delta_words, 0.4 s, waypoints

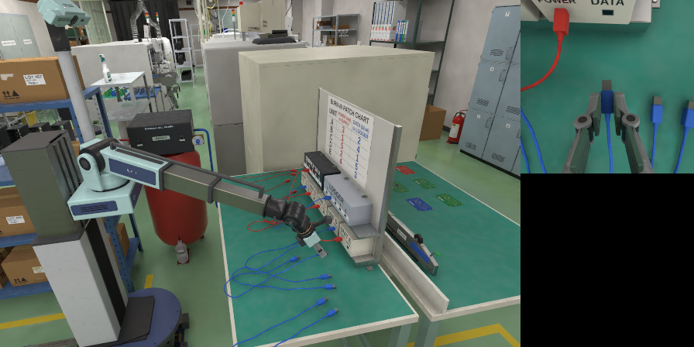R 203 800 927, 48 87 13, 27 0 -96, 14. Base. Camera 861, -2 44 90, 100 4 0

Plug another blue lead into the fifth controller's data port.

R right 56 up 4 away 16 cw 5 close 14 B499500500
